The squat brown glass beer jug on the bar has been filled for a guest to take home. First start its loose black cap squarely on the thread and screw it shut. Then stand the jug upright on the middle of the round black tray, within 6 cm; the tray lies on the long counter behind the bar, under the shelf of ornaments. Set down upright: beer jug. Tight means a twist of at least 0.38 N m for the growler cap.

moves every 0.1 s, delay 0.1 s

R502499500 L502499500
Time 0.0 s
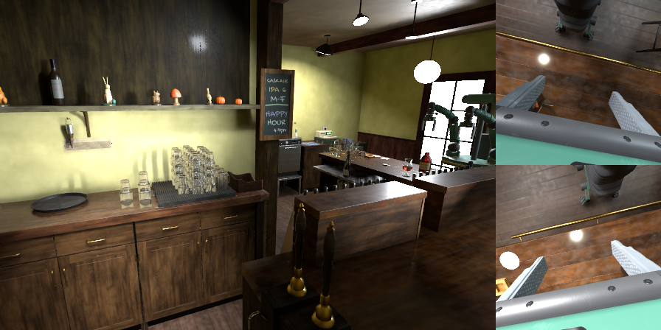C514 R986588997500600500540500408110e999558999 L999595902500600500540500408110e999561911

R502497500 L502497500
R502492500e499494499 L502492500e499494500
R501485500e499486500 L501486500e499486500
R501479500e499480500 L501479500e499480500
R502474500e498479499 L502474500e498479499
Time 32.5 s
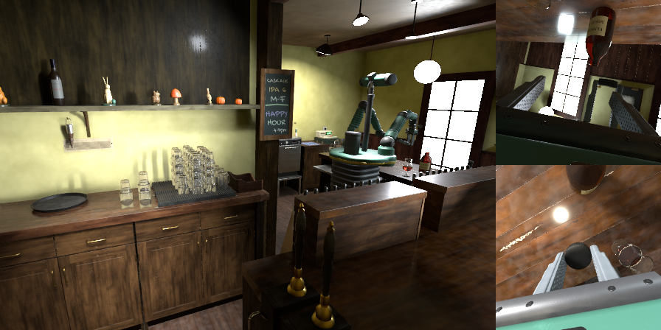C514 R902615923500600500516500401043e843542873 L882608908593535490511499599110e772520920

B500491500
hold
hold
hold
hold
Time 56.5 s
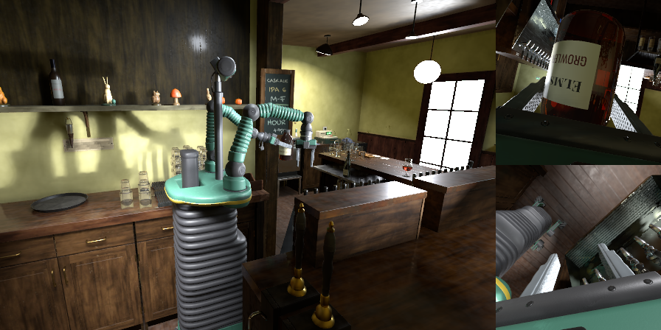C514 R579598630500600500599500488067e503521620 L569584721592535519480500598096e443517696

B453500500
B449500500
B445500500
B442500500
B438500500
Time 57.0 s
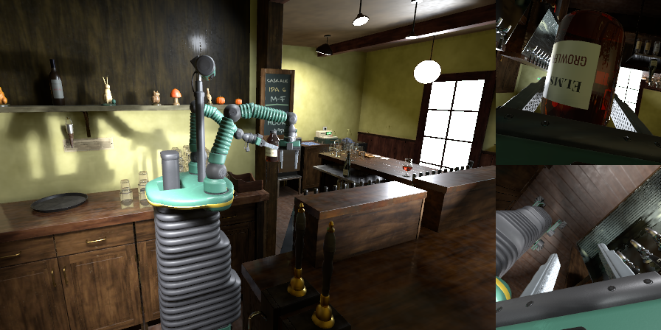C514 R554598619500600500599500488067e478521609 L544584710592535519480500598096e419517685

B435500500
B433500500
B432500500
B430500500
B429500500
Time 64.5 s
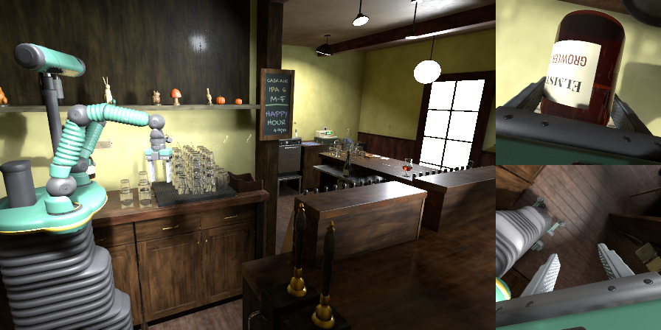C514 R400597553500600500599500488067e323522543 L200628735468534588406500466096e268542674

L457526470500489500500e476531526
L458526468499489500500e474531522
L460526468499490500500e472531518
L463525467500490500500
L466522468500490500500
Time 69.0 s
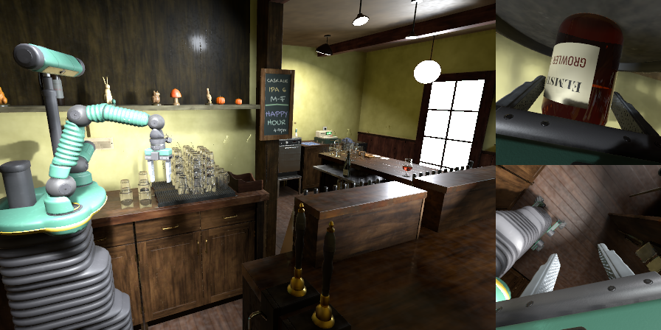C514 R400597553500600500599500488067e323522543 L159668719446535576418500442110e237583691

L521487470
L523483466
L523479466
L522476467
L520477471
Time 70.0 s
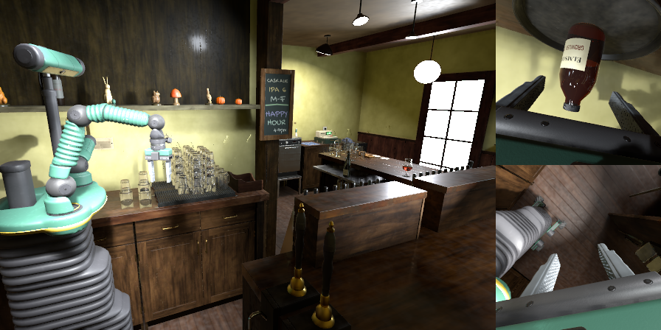C514 R400597553500600500599500488067e323522543 L176654696446535576418499442110e241573689

hold
hold
hold
hold
L499500499
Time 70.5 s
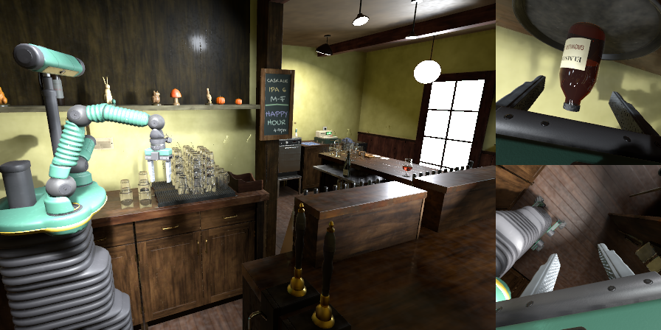C514 R400597553500600500599500488067e323522543 L176654696446535576418500442110e240573689

hold
hold
hold
hold
hold
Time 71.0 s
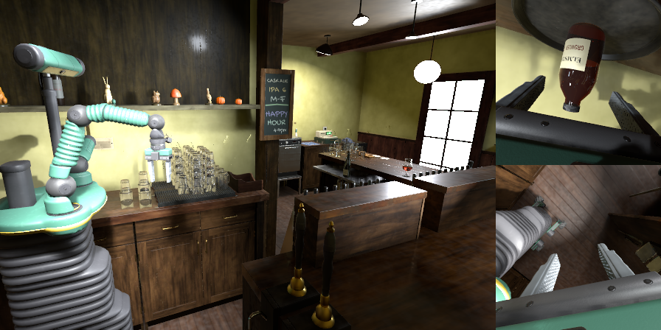C514 R400597553500600500599500488067e323522543 L176654696446535576418500442110e240574689

hold
hold
hold
hold
hold
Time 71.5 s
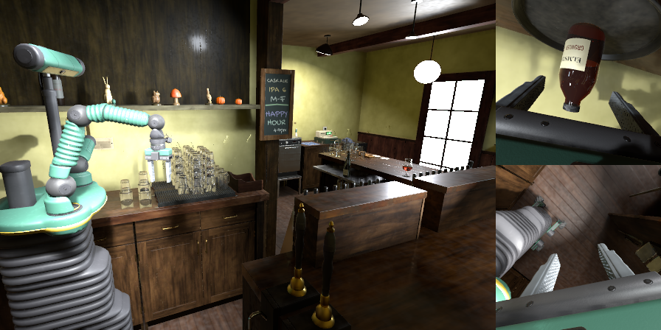C514 R400597553500600500599500488067e323522543 L176654696446535576418500442110e240574689

hold
hold
hold
hold
hold
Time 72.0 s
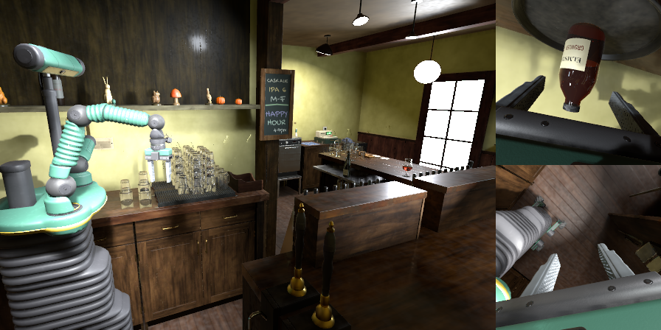C514 R400597553500600500599500488067e323522543 L176654696446535576418500442110e240574689

done
